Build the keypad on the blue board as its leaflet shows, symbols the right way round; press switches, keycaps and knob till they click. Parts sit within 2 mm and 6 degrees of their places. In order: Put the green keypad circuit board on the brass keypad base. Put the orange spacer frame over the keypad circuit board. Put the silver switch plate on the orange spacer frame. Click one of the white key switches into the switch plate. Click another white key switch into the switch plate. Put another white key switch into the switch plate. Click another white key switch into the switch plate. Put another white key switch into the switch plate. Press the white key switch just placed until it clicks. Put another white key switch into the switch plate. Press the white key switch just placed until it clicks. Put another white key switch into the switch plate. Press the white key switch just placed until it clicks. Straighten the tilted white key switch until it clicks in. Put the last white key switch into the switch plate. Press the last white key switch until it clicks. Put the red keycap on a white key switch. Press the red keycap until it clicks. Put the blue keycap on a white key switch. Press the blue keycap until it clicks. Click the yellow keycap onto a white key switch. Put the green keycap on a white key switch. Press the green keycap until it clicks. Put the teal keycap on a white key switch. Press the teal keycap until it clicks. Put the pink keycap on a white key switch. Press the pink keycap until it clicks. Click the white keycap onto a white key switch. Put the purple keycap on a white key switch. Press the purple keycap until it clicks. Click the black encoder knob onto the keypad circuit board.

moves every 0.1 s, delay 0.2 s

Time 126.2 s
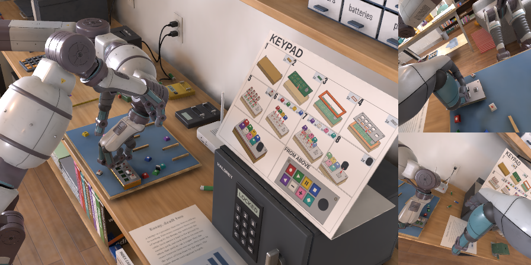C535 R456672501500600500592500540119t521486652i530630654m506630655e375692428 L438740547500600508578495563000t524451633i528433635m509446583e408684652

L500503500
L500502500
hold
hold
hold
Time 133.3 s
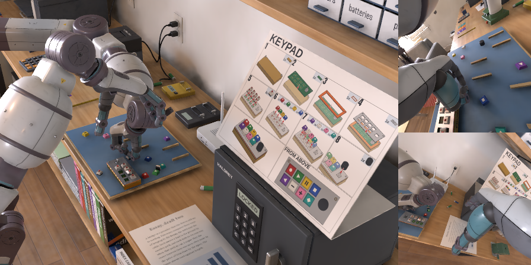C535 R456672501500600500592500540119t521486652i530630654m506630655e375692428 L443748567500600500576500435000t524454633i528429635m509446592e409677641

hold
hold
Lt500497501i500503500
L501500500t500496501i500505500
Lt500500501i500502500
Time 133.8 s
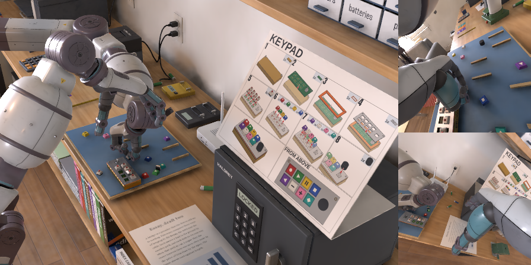C535 R456672501500600500592500540119t521486652i530630654m506630655e375692428 L443748567500600500576500435000t524454633i528429635m509446592e409677641

L500500500t500500499i500502498
Lt501498498i501503497m500500497
Lm500501496
Lt500497499i500503499
L500499500m500500496
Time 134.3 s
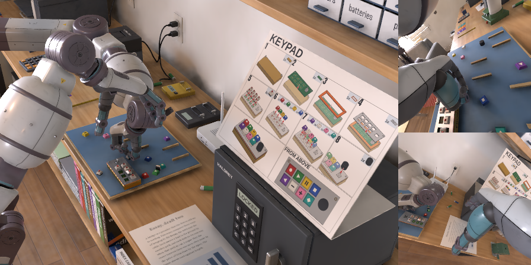C535 R456672501500600500592500540119t521486652i530630654m506630655e375692428 L443747567500600500576500435000t524452633i528432634m509446591e409677641

L500498500t500497499i500503499m500500496
L500497500t501496498i501504498m500500496
L500497500t501495498m500500496
L500496499500499500500m500500496
L500493497500495500500m500500496
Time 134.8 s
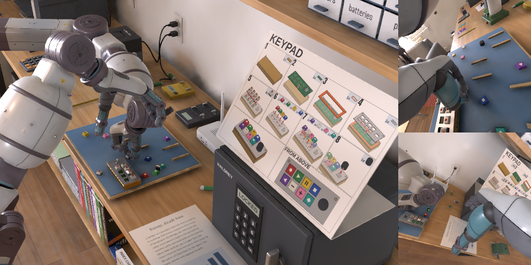C535 R456672501500600500592500540119t521486652i530630654m506630655e375692428 L443747567500600500576500435000t524452633i528433635m509446585e409677641

L500490495500491500500m500499497
L499488492500487500500e501496496
L499488489500482500500e500496498
L499488486500477500500m500499499e500500498
L499489485500475500500e500502500
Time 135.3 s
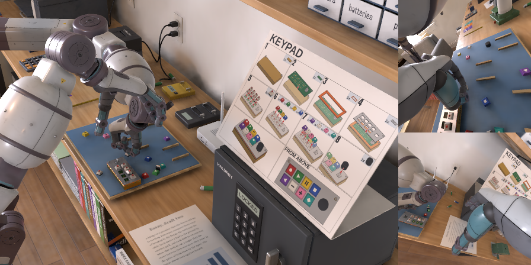C535 R456672501500600500592500540119t521486652i530630654m506630655e375692428 L443742565501600500583499445000t525451633i528433635m509446580e409676640

L499491484499474500500e500503503
L499494483499473500500e500504504
L499497483499473500500e500505506
L499499484499473500500e499505511
L499500484499473500500e499505512
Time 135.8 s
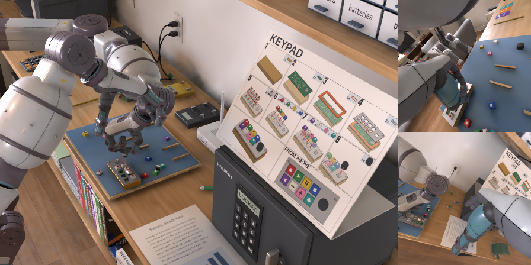C535 R456672501500600500592500540119t521486652i530630654m506630655e375692428 L442737556501600501599499488000t525451633i528433635m509445579e409676640

L499500484499473500500e499504513
L498501484499474500500e499504514
L499503485499475499500e499504515
L500504488499479499500e499504513
L499505491499484500500e499504510
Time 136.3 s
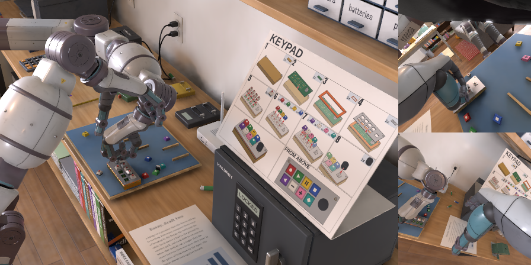C535 R456672501500600500592500540119t521486652i530630654m506630655e375692428 L441737546501600502591498541000t525451633i528433635m509445579e409678646

L499505494499489500500
L500504496499493500500
L500502498
hold
hold
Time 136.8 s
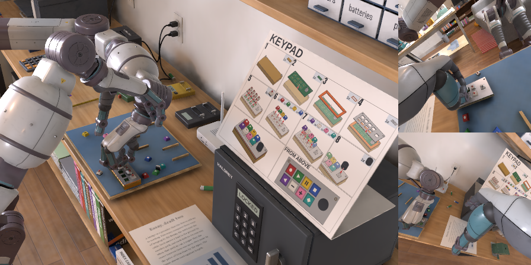C535 R456672501500600500592500540119t521486652i530630654m506630655e375692428 L441739542501600502579498561000t525451633i528433635m509445579e409679649

hold
L500501500500501499500
L500502500501502499500
L500504500
L500505500
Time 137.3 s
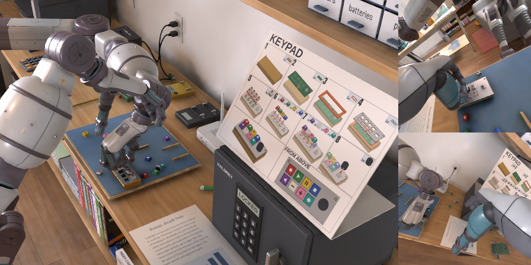C535 R456672501500600500592500540119t521486652i530630654m506630655e375692428 L441739542502600502580498560000t525451633i528433635m509445579e408679649

L500505501
L500504501
L500503500
L500502499
hold
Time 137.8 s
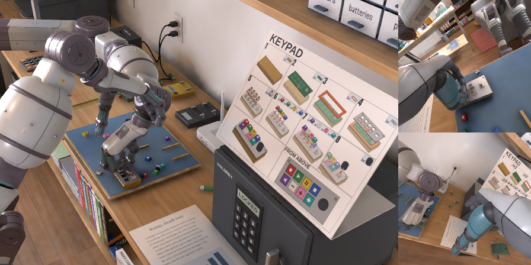C535 R456672501500600500592500540119t521486652i530630654m506630655e375692428 L441742543502600502580497560000t525451633i528433635m509445579e408680649

L500501500
hold
hold
Lt500498499i500502499
L500499500t500501500i500501500
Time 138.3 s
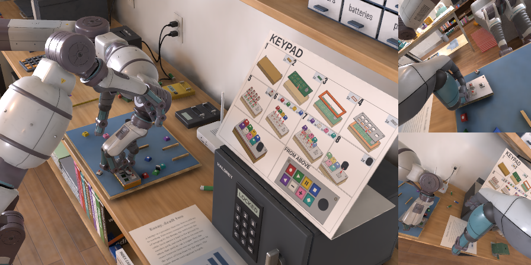C535 R456672501500600500592500540119t521486652i530630654m506630655e375692428 L441742542502600502580497560000t525451633i528433635m509445579e409681649

L500497500i500499500
L500497500t500501500
L498498499501500499500t500503500i500496500m500501504
L495499496502500497500t500507500i499493500m500501508
L491499494503500495500t500510500i499490500m500502509
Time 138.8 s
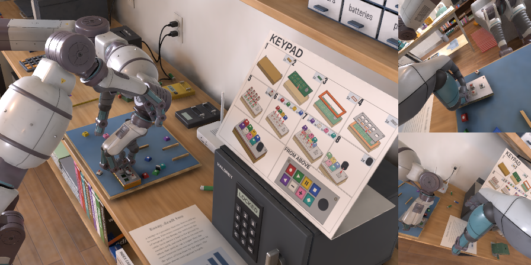C535 R456672501500600500592500540119t521486652i530630654m506630655e375692428 L441741542502600502580497560000t525452633i528432635m509445579e409680649

L489500493503500495500m500500508
L492501494502500496500m500500506e500503499
Li499498501e500510499
L499503499
L500504500501500500500
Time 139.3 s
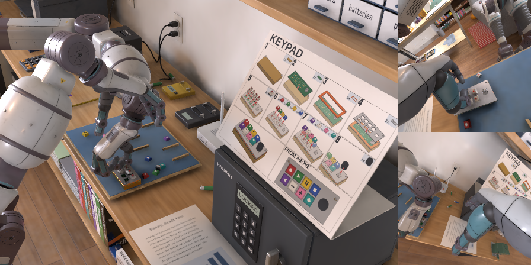C535 R456672501500600500592500540119t521486652i530630654m506630655e375692428 L437741539510599507580488559008t524462633i527421635m509446591e409678648

L500506500m500500501
L500507500500500500500
L500509500
L500511500t500500502
L500512500
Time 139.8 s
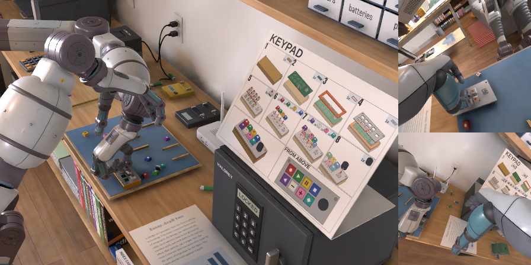C535 R455671501500600500592500540119t521486652i530630654m506630655e375692428 L437743540510599508579487559009t524463632i526421636m509446593e409681648

L500512500t500500503
hold
Lt500500504
hold
Lt500501505
Li500502500
L500508500t500498503i500505500
L500503500i501505500
L501499500i501505500
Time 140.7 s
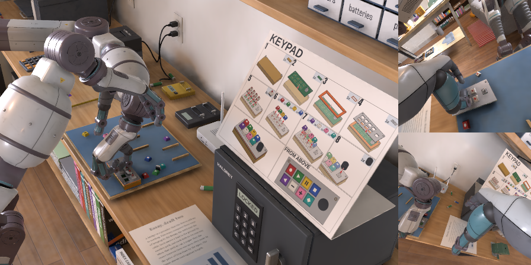C535 R455671501500600500592500540119t521486652i530630654m506630655e375692428 L437743540511599508579486559009t524463631i526421636m509446593e409681648

L500496499499501501500t501497501i501505500
L498495500499504501500t500496500
L495495501499508501500t500496500e500498498
L491496503499516502500t500496500e501498493
L488495503499523503500t500496500e501500488
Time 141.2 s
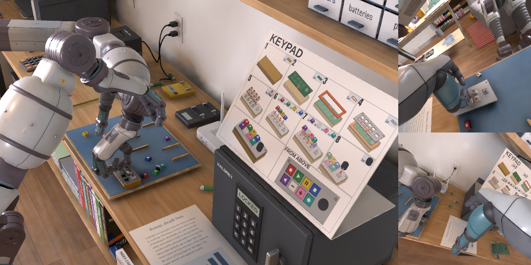C535 R456672501500600500592500540119t521486652i530630654m506630655e375692428 L437741540510599507582488556001t524459633i527429636m509446593e409681647

L485496504499530503500t500499499i500502499e501502484
L481497504499536504500t500497498i500504498m500500497e501501480
L479501505500538504500t500501500i499500500m500499500e502501476
L480505505501538504500t500499501i500498501e501501476
L483508504502534504500e500500478
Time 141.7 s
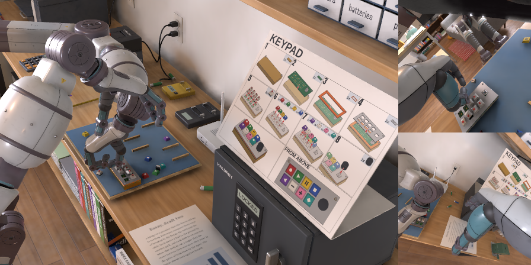C535 R456672501500600500592500540119t521486652i530630654m506630655e375692428 L428739542506600499599494508000t524455632i528432634m509446591e409681640

L485508502502528503500i500499500e500500481
L489507502502519502500
L493505501502512501500
hold
hold
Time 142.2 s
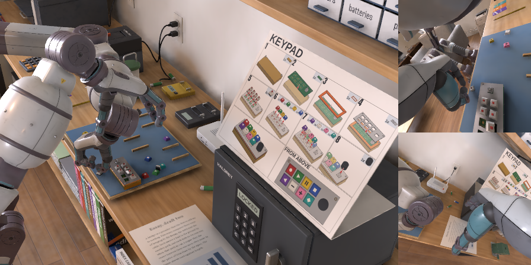C535 R456672501500600500592500540119t521486652i530630654m506630655e375692428 L421743543501600499592499460000t524454633i527429635m509445593e409682633

hold
L501501501
L502501502
L503501504
L504501505
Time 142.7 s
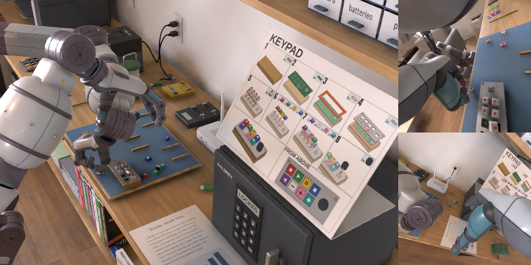C535 R456672501500600500592500540119t521486652i530630654m506630655e375692428 L421743544500600500590500456000t524454633i527429635m509445593e409682632

L504502506
L504504505500499500500
L503506503
L501507501
L500507500
